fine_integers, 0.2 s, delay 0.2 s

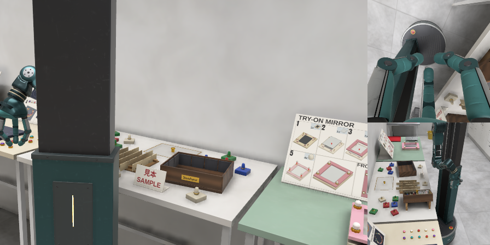R 98 288 151, 0 0 -100, 78 -62 0, 22, tips 0 -19 152, 17 10 152, -16 9 152. Base. Camera -1104 -287 538, 97 -2 -23, -1 -100 6
9769,28831,15102,-28268,-13684,-48,2155,0,-1910,15236,1661,959,15244,-1642,948,15238,0,0,0

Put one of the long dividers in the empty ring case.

11926,27309,15076,-28771,-12547,-167,2150,0,-1896,15233,1661,940,15202,-1697,960,15197,2,0,6
